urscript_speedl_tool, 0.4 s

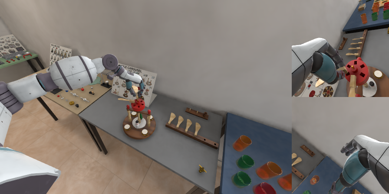R 555 224 297, 0 100 0, 31 0 95, 119, tips 21 -14 152, 30 130 154, 6 130 155. L -60 495 580, 9 99 -6, -98 8 -20, 8, tips 20 -45 153, 32 -73 154, 8 -73 154. Base. Head 18 42. Camera 1556, 0 67 74, 100 0 0

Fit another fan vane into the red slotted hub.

speedl(in_tool([0.000, 0.000, 0.000, 0.00, 0.00, 0.00]), a=5) # right
rq_move(0) # right
set_thumb([0.000, 0.000, 0.000]) # right
set_index([0.000, 0.000, 0.000]) # right
set_middle([0.000, 0.000, 0.000]) # right
speedl(in_tool([-0.001, 0.006, 0.038, 0.03, 0.04, -0.05]), a=5) # left
rq_move(255) # left
set_thumb([0.000, 0.000, 0.000]) # left
set_index([0.000, 0.000, 0.000]) # left
set_middle([0.000, 0.000, 0.000]) # left
set_base([0.000, 0.000, 0.000])
set_head([0.00, 0.00])
